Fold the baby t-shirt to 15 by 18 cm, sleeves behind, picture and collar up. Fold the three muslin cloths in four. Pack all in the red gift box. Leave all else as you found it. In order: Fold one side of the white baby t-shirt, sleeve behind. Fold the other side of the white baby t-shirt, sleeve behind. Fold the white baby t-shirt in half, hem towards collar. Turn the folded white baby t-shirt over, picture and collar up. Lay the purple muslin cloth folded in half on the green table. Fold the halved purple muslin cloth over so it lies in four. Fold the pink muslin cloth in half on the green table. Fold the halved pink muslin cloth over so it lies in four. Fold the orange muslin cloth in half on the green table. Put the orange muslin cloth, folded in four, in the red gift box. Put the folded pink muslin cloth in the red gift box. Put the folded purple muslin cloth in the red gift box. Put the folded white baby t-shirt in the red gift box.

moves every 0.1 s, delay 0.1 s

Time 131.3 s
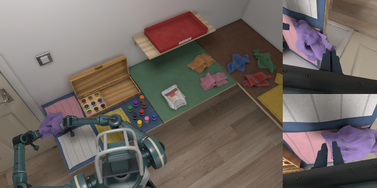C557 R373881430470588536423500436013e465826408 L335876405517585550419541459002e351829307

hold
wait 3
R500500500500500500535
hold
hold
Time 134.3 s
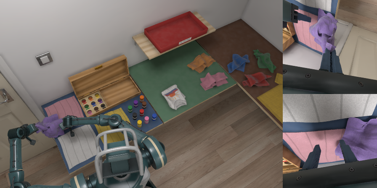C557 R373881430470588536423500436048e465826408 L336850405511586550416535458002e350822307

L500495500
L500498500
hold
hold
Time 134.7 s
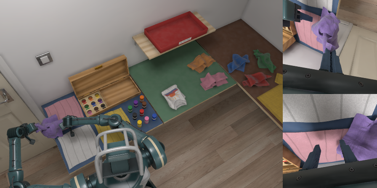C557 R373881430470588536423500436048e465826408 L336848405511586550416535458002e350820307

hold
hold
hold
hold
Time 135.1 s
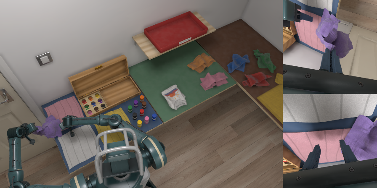C557 R373881430470588536423500436048e465826408 L336848404511586550416535458002e350820307

hold
hold
hold
hold
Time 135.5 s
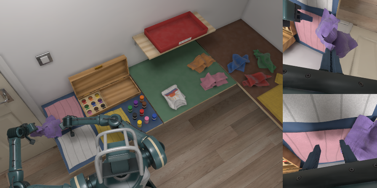C557 R373881430470588536423500436048e465826408 L336848404511586550416535458002e350820307

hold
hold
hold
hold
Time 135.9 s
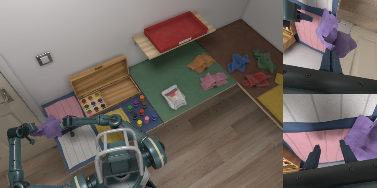C557 R373881430470588536423500436048e465826408 L336848404511586550416535458002e350820307

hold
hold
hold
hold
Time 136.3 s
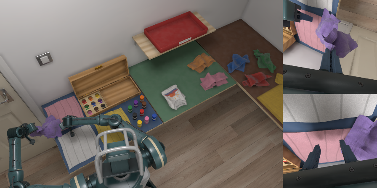C557 R373881430470588536423500436048e465826408 L336848404511586550416535458002e350820307

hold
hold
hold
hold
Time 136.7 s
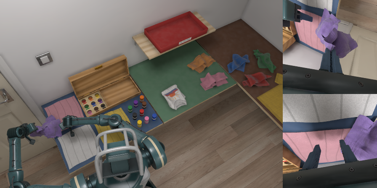C557 R373881430470588536423500436048e465826408 L336848404511586550416535458002e350820307

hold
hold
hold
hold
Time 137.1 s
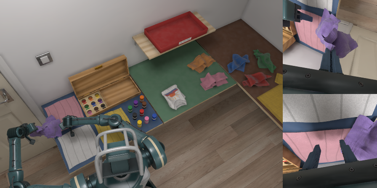C557 R373881430470588536423500436048e465826408 L336848404511586550416535458002e350820307

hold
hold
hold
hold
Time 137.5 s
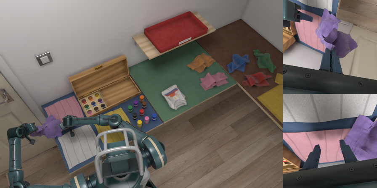C557 R373881430470588536423500436048e465826408 L336848404511586550416535458002e350820307

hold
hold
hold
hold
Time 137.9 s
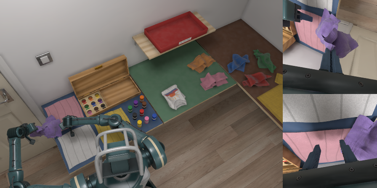C557 R373881430470588536423500436048e465826408 L336848404511586550416535458002e350820307

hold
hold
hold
R500499500 L500499500
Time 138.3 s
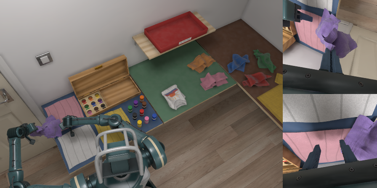C557 R373881430470588536423500436048e465826408 L336848404511586550416535458002e350820307

R500496500e500494500 L500496500e500495500
R500490500e500488500 L500490500e500489500
R500484500e500483500 L500484500e500483500
R500480500e500481500 L500480500e500481500
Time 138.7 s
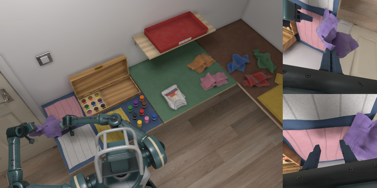C557 R373878430470588536423500436048e465824408 L336845405511586550416535458002e350818307

R500475500e500478500 L500476500e500479501
R500473500e500475500 L500473500e500476501
R500476500e500476500 L500476500e500477500
R500478500e500477500 L500477500e500477500
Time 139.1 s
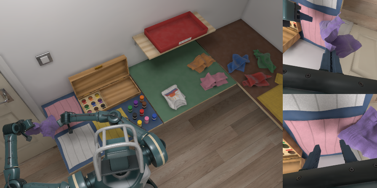C557 R373867430470588536423500436048e465814408 L336834404511586550416535458002e350809308

R500477500e500477500 L500477500e500477500
R500476500e500477500 L500476500e500477500
R500478500e500478500 L500478500e500477500
R500481500e500480500 L500480500e500479500
